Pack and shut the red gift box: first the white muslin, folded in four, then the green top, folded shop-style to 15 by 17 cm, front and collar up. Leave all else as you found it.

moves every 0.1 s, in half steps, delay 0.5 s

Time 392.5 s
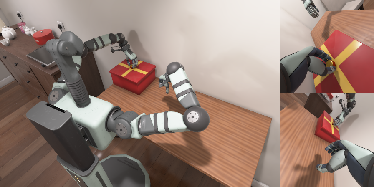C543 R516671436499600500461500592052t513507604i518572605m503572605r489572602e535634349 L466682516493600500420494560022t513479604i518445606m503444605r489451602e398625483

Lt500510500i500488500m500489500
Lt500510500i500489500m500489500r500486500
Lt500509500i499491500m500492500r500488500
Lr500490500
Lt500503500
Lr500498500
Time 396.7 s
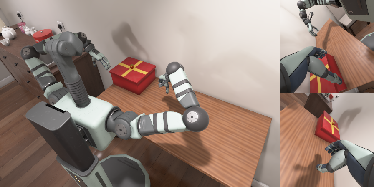C543 R516671436499600500461500592052t513507604i518572605m503572605r489572602e536634350 L421658485501600500411500545081t512510603i518411604m503411605r489410602e338613465

hold
hold
hold
hold
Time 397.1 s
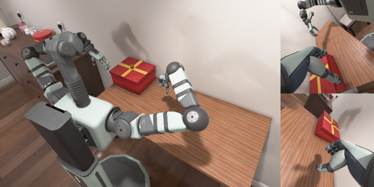C543 R516671436499600500461500592052t513507604i518572605m503572605r489572602e536634350 L421658485500600500411500545081t512510603i518411604m503411605r489410602e338613465

hold
hold
hold
hold
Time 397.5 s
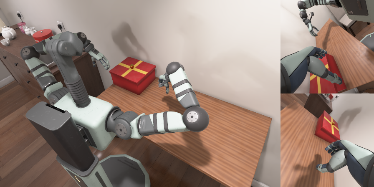C543 R516671436499600500461500592052t513507604i518572605m503572605r489572602e536634350 L421658485500600500411500545081t512510603i518411604m503411605r489410602e338613465

hold
hold
hold
hold
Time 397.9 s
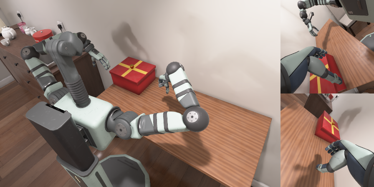C543 R516671436499600500461500592052t513507604i518572605m503572605r489572602e535634350 L421658485500600500411500545081t512510603i518411604m503411605r489410602e338613465

done
